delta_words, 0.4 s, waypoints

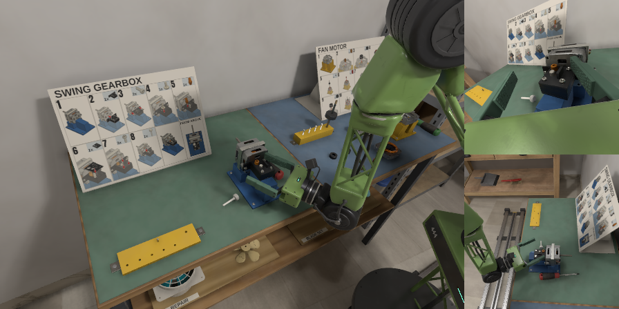R 124 566 570, -86 0 51, 51 -1 86, 104. Base. Camera 680, 5 67 74, 100 -8 0

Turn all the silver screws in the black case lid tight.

R left 15 near 8 tipnear 2 cw 11 tipright 2 B500500500
